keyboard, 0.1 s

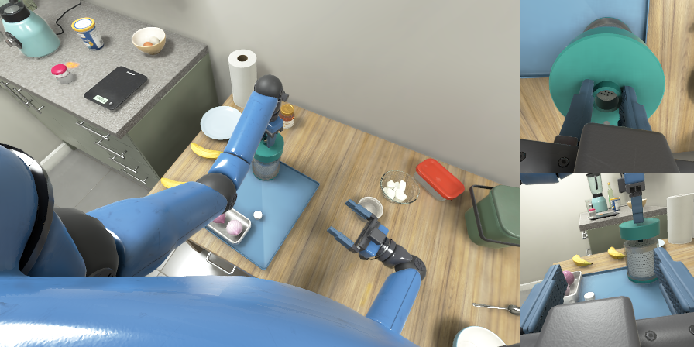R 236 704 255, -78 -13 61, 62 -1 78, 94. L 23 708 537, 0 100 0, -67 0 74, 30. Base. Camera 917, 0 87 49, 100 0 0

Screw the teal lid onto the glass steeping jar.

L> x30
